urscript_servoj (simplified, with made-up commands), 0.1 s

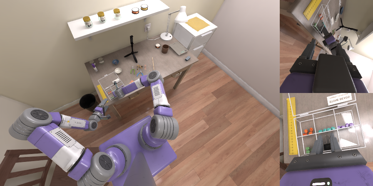R joints 35 85 44 103 36 -56 91, 546 -82 24, 57 4 -82, 6 -100 0, 27. L joints 14 56 -1 135 137 57 -118, 426 45 138, 62 -63 -46, 32 -33 89, 70. Torso joints 260. Camera 23 -32 943, 38 -23 -89, -52 -85 0
right: servoj([0.6079, 1.4771, 0.7621, 1.7908, 0.6292, -0.9788, 1.5825])
right: rq_move(183)
left: servoj([0.2376, 0.9754, -0.0138, 2.3548, 2.3849, 0.9997, -2.0584])
left: rq_move(65)
set_torso([0.260])

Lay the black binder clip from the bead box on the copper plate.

right: servoj([0.6057, 1.4816, 0.7566, 1.7853, 0.6265, -0.9815, 1.5816])
left: servoj([0.2369, 0.9752, -0.0134, 2.3536, 2.3854, 0.9981, -2.0572])
